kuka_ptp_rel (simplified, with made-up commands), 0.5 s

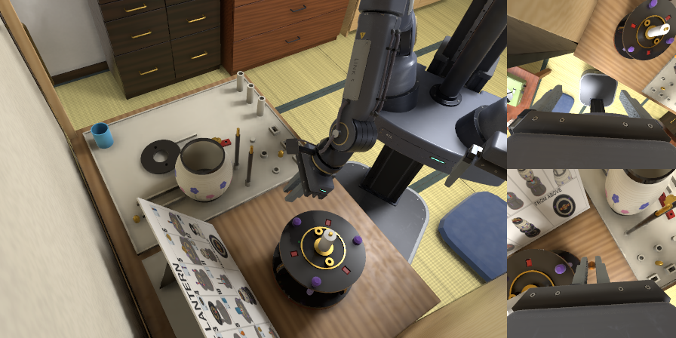R joints -20 42 -13 105 -56 39 105, 511 -204 150, 26 -31 -91, -77 -64 1, 14. L joints -27 20 -5 95 -17 73 28, 430 118 339, 0 0 -100, 0 -100 0, 110. Torso joints 524. Base. Camera 954 -69 861, -51 -28 -81, -55 83 7

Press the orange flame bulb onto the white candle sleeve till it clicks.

R: PTP_REL {A1 -2.75, A2 -0.26, A3 9.54, A4 -12.94, A5 6.39, A6 10.46, A7 -19.78}
R: GRIP(0.0)
